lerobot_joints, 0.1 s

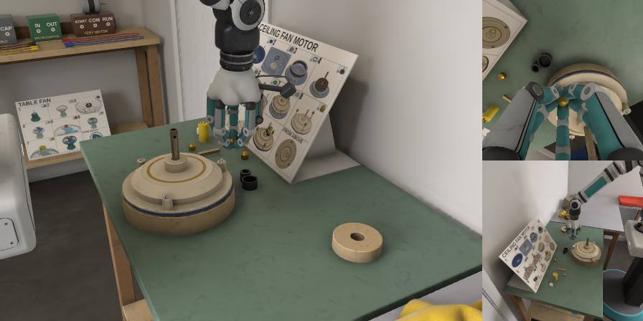R joints -11 23 111 6 46 -168, 537 111 131, -2 8 -100, -99 11 3, 13, tips 0 -14 146, 13 -4 146, 9 12 147, -8 12 146, -13 -4 147. Torso joints 661. Base. Camera 197 -640 511, 38 80 -46, 90 -43 -1
{"j1.pos": -10.6, "j2.pos": 23.0, "j3.pos": 111.4, "j4.pos": 6.4, "j5.pos": 46.2, "j6.pos": -167.7, "grip.pos": 8, "thumb_x.pos": 0.0, "thumb_y.pos": -13.6, "thumb_z.pos": 146.1, "index_x.pos": 12.8, "index_y.pos": -4.1, "index_z.pos": 145.6, "middle_x.pos": 9.2, "middle_y.pos": 12.0, "middle_z.pos": 146.7, "ring_x.pos": -8.3, "ring_y.pos": 12.4, "ring_z.pos": 146.5, "little_x.pos": -13.2, "little_y.pos": -4.1, "little_z.pos": 147.1, "t1.pos": 660.9, "forward.pos": 0.0, "left.pos": 0.0, "turn_left.pos": 0.0}

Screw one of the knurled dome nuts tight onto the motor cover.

{"j1.pos": -13.3, "j2.pos": 22.7, "j3.pos": 112.2, "j4.pos": 6.2, "j5.pos": 46.0, "j6.pos": -172.3, "grip.pos": 0, "thumb_x.pos": 0.0, "thumb_y.pos": -7.5, "thumb_z.pos": 143.0, "index_x.pos": 4.0, "index_y.pos": -2.1, "index_z.pos": 140.6, "middle_x.pos": 1.9, "middle_y.pos": 3.5, "middle_z.pos": 141.2, "ring_x.pos": -2.5, "ring_y.pos": 3.7, "ring_z.pos": 141.0, "little_x.pos": -2.7, "little_y.pos": 0.9, "little_z.pos": 140.8, "t1.pos": 660.9, "forward.pos": 0.0, "left.pos": 0.0, "turn_left.pos": 0.0}
